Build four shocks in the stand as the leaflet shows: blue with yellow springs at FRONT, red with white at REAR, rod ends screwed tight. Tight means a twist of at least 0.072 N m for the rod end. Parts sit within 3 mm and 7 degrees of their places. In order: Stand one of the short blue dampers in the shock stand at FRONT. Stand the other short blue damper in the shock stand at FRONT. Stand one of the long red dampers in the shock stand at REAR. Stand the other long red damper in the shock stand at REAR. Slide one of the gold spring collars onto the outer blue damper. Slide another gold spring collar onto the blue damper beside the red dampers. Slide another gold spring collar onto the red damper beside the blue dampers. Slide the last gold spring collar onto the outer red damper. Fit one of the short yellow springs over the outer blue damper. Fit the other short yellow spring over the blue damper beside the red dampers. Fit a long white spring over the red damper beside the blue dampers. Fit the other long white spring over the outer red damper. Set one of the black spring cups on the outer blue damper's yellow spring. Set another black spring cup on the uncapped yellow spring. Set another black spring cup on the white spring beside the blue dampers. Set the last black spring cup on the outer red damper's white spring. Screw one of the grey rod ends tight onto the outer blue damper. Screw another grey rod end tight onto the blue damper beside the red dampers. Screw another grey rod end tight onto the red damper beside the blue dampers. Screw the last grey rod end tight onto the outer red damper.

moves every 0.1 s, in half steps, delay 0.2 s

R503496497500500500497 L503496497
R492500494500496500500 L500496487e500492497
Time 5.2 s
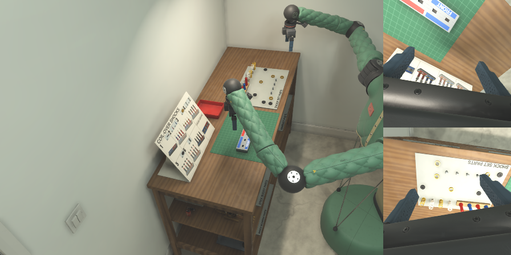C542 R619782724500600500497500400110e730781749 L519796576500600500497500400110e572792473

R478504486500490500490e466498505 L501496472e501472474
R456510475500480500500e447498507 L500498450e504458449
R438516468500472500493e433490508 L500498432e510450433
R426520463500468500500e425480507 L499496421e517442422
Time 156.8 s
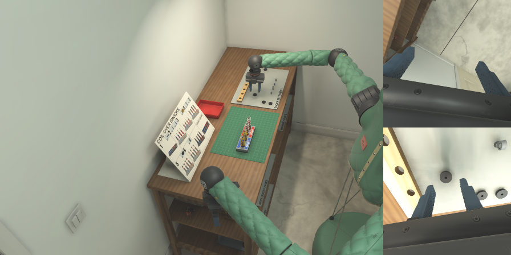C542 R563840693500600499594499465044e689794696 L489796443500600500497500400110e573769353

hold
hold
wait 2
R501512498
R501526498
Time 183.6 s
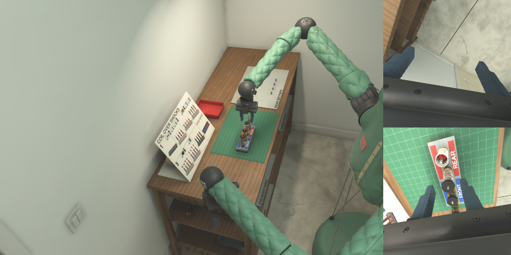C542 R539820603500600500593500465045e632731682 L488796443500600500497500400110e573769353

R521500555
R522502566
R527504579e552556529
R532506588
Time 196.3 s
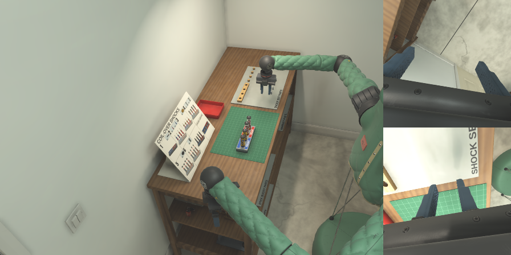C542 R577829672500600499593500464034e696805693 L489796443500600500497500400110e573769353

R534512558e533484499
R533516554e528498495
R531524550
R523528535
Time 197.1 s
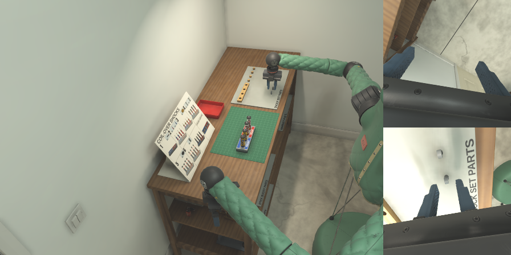C542 R590840694500600499593499463031e712815687 L489796443500600500497500400110e573769353

hold
R503512497
R503528497
R501528498
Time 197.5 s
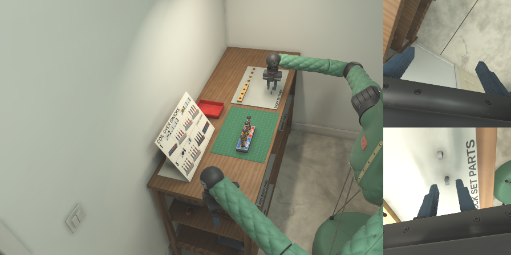C542 R590840694500600500593500462031e712816687 L488796443500600500497500400110e573769353

R501520498
R501510498
hold
hold
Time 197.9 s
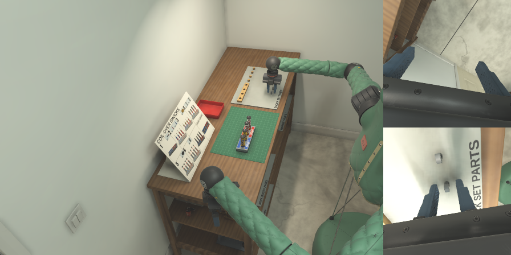C542 R590846694500600500593500462031e713817686 L488796443500600500497500400110e573769353

R503496497500500500469
hold
R501496498
hold
hold
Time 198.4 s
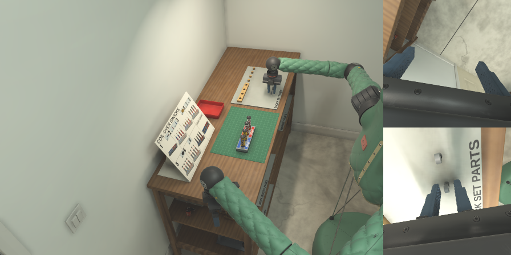C542 R590847694500600500593500462014e713817686 L488796443500600500497500400110e573769353

hold
hold
hold
R501478496
R498460490500502500500
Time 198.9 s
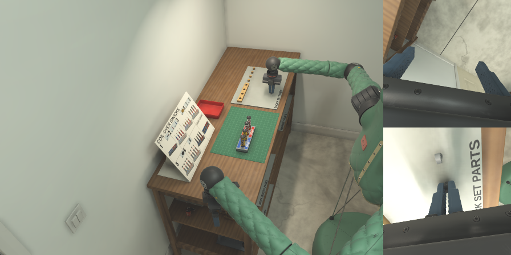C542 R589847694500600500593500462006e713817686 L488796443500600500497500400110e573769353

R490454475500506500500e476472516
R483460462500508500500
R478466449500508500500
R474472444500510500500
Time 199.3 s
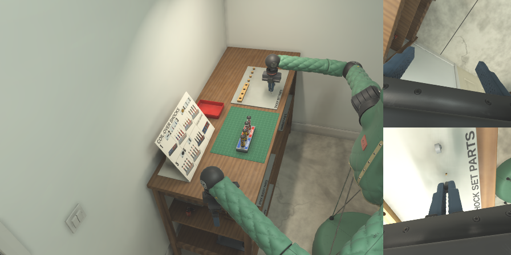C542 R588839691500600500591500460006e711815687 L489796443500600500497500400110e573769353

R471474436500514500500
R463472426500516500500
R458470417500516500500
R456466407499518502500e431422525
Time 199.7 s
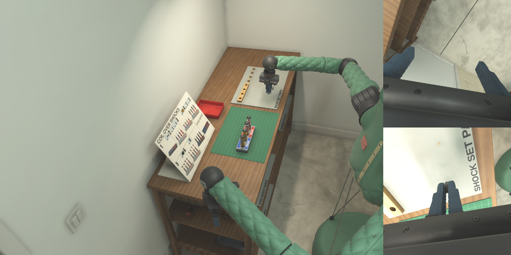C542 R581834678500600500587500451006e704810690 L488796443500600500497500400110e573769353

R456466404499520502500e431408525
R456466404497520500500
R454466406497518500500
R453466404499518502500
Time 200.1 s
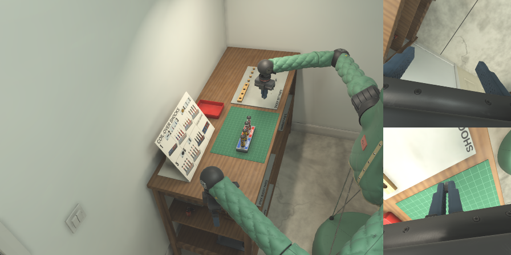C542 R571828658500600501580500439006e692795695 L488796443500600500497500400110e573769353

R454466406499520502500
R454466403499520502500
R454466403499518502500e398368481
R454466406499518502500e397384473
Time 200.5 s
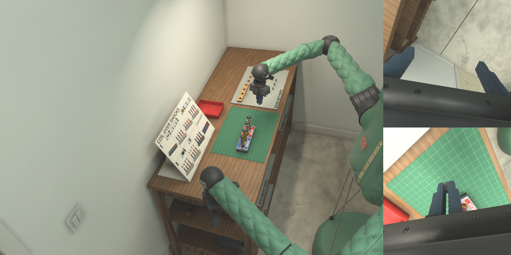C542 R560821638500600500570500428006e674772698 L488796443500600500497500400110e573769353

R453466404497520500500e392392463
R454466406497520500500
R453466407499518502500
R455466409499518502500
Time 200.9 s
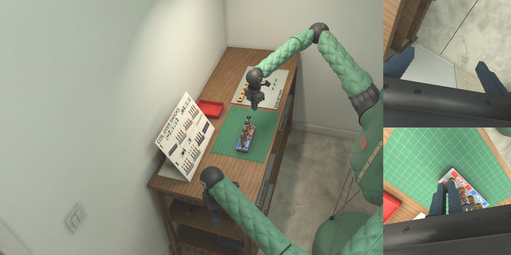C542 R550815617501600500558500419006e654747693 L488796443500600500497500400110e573769353

R458470411500518500500e402430442
R459476415500516500500
R461484419499516502500
R463492421499516502500
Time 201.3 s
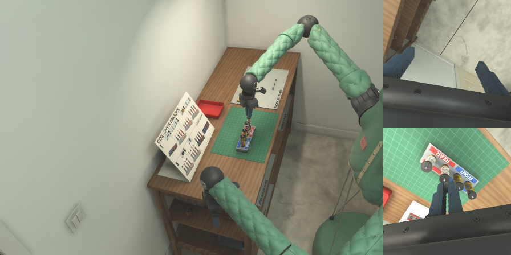C542 R540808598501600501546500411006e635728682 L488796443500600500497500400110e573769353

R466514429499514502500
R471534438499512502500e421488448
R483544464e441510468
R493540486499502502500e462514483
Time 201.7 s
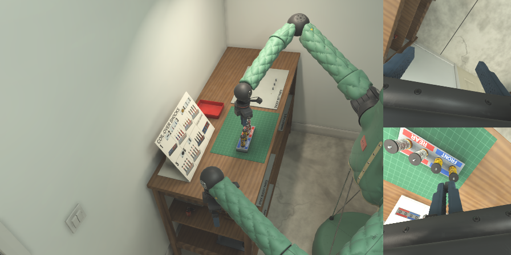C542 R531810581500600500536500407006e618718669 L488796443500600500497500400110e573769353

R501524498e477516493
Re482508493
R504498501500500500500
hold
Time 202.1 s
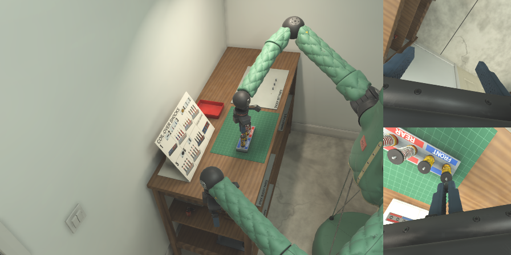C542 R529817578500600500534500406006e612719666 L488796443500600500497500400110e573769353

R501498498
R500508500
R502518501
R502516501
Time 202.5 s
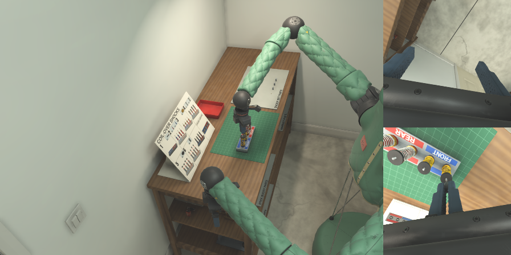C542 R530818578500600500534500406006e612719666 L488796443500600500497500400110e573769353

R503510500
R503508500
R503506500
R501502498
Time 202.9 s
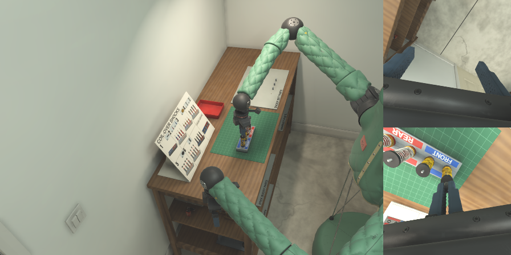C542 R530821579500600500534500406006e610721666 L488796443500600500497500400110e573769353

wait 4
R503498500
R503500500
hold
hold
R503500500500546500500
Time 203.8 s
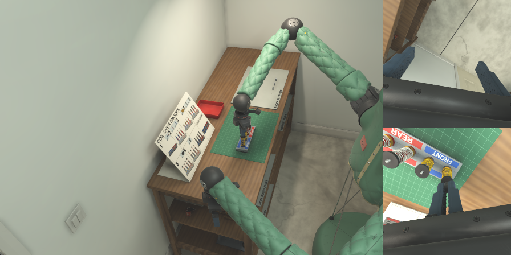C542 R530822579500600500534500406006e610721666 L488796443500600500497500400110e573769353

R503500500500590500500e486488483
R503500500500604500500
R503500500500604500500
R503500500500604500500e484480479
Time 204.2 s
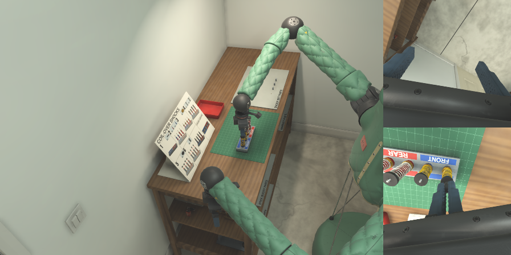C542 R530822578500600500491500400006e610719665 L489796443500600500497500400110e573769353

R503500500500606500500
R502500501500608500500
R503500500500604500500
R503500500500604500500e484476473
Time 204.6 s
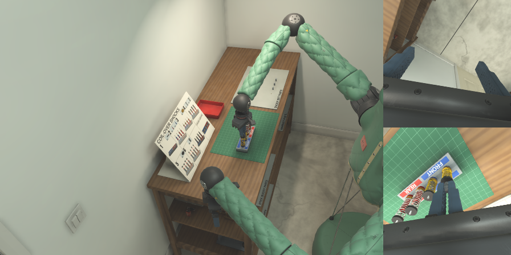C542 R530822578500600500422500438006e610713661 L488796443500600500497500400110e573769353

R503500500500606500500
R502500501500604500500
R503500500500598500500
R503500500500562500500
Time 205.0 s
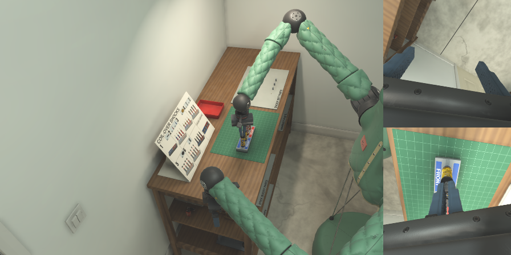C542 R530823578500600500400500502006e610705656 L488796443500600500497500400110e573769353

R503500500500522500500
hold
hold
R504500501498500499516
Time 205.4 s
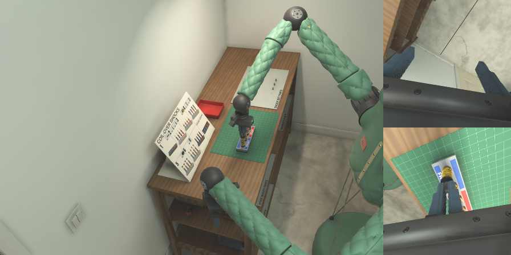C542 R529823578500600501412500548006e609699651 L488796443500600500497500400110e573769353

hold
hold
hold
R500496500499474502500
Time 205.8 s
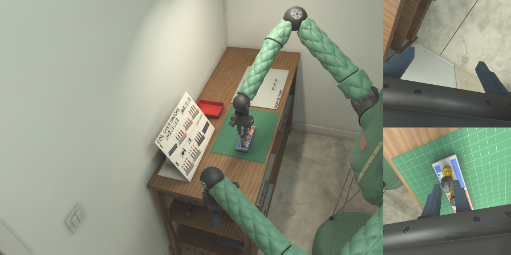C542 R530823579501600500413501548022e609700651 L488796443500600500497500400110e573769353

R500496500500430503500
R503496500502400501500e486548525
R504498501500392500500
R502498501500392500500
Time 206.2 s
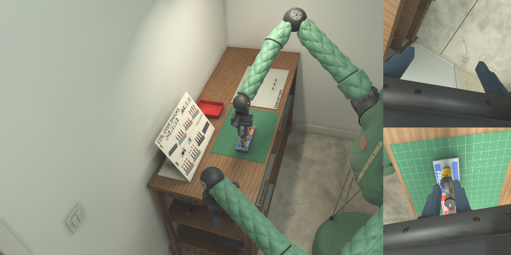C542 R529823578500600500401500515022e610702654 L489796443500600500497500400110e573769353

R502498501500390500500
R503496500500390500500
R503498500500392500500e485540514
R501496498500392500500
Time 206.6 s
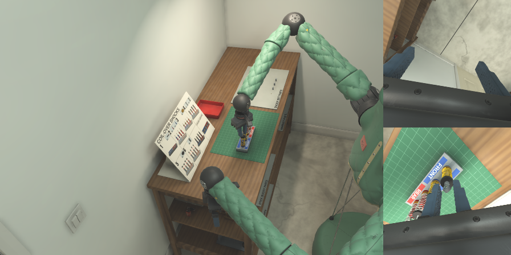C542 R530823579500600500423500437022e610711660 L488796443500600500497500400110e573769353

R503498500500394500500
R503498500500392500500e486532507
R503498500500390500500
R501496498502390501500e485530505
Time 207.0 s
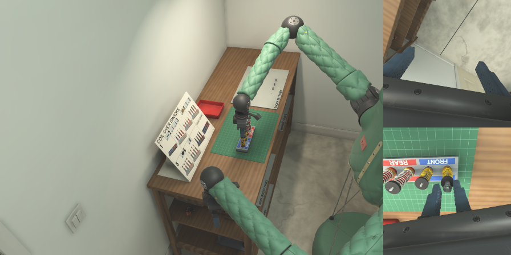C542 R530823579500600500494500400022e610718664 L488796443500600500497500400110e573769353

R501496498502392501500
R503498500500392500500
R503498500500390500500e487526502
R503498500500392500500
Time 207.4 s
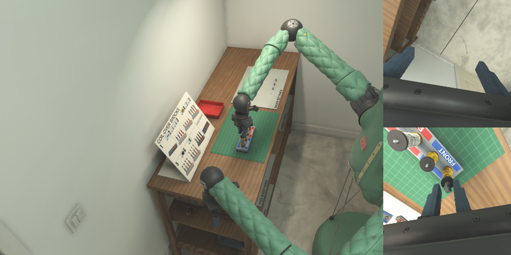C542 R530823579500600500571500429022e610723667 L488796443500600500497500400110e573769353

R501496498500394500500e486524501
R501496498500394500500
R503498500500390500500
R503496500502392501500e486520498
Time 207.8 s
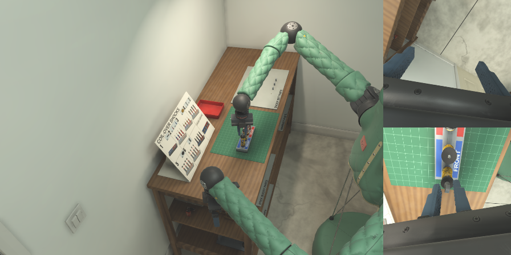C542 R530823579500600500600500505022e610728669 L488796443500600500497500400110e573769353

R503496500502390501500
R501498498500390500500e486520498
R501498498500394500500
R503498500500392500500e487520500
